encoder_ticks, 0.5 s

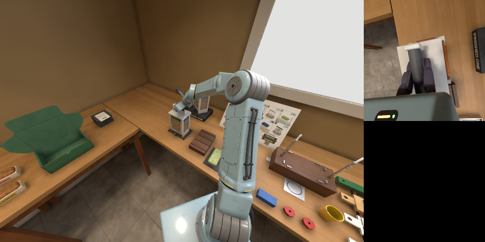R joints 34 36 36 96 3 32 119, 670 -24 228, 48 36 -80, 59 -81 -1, 19. Torso joints 510. Base. Head -17 41. Camera 21 159 705, 72 -22 -66, -30 -95 0
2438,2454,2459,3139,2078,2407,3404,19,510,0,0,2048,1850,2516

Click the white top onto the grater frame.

2416,2492,2439,3104,2072,2402,3399,0,510,0,0,2048,1850,2516
